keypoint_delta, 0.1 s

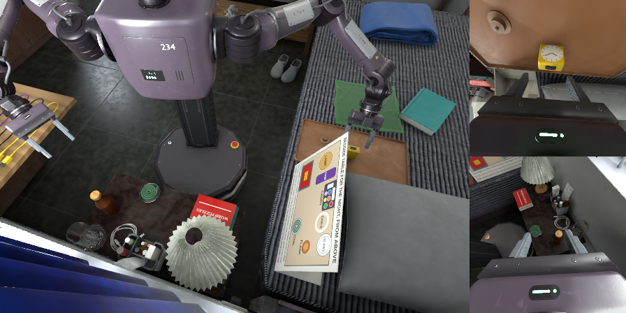R -543 617 414, 56 71 -43, -60 0 -80, 70. L 468 812 549, -18 82 -54, 95 1 -31, 78. Base. Camera 973, -1 86 51, 100 1 0

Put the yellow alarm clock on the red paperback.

R500500500500500500500500500 L501503500505499500504501497 B500500500
